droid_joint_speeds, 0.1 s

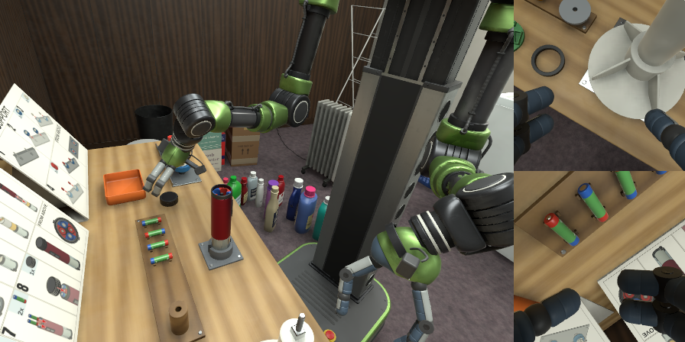R joints -3 6 98 -30 -100 -37, 587 -263 116, 59 -5 -81, 60 69 39, 25, tips 0 -22 130, 12 21 131, -12 21 130. L joints 22 -7 118 46 -90 74, 511 290 170, 52 8 -85, 16 -99 0, 69, tips 0 44 146, 12 -43 147, -12 -43 147. Torso joints 666. Base. Camera 826 335 573, -61 -60 -52, -74 67 8

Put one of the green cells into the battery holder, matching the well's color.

[0.02, 0.45, -0.83, -0.23, -0.06, -0.97, 0.80, 0.000, 0.000, 0.000, 0.000, 0.000, 0.000, 0.000, 0.000, 0.000, 0.00, 0.00, 0.00, 0.00, 0.00, 0.00, 0.45, 0.000, 0.000, 0.000, 0.000, 0.000, 0.000, 0.000, 0.000, 0.000, 0.000, 0.000, 0.000, 0.00]
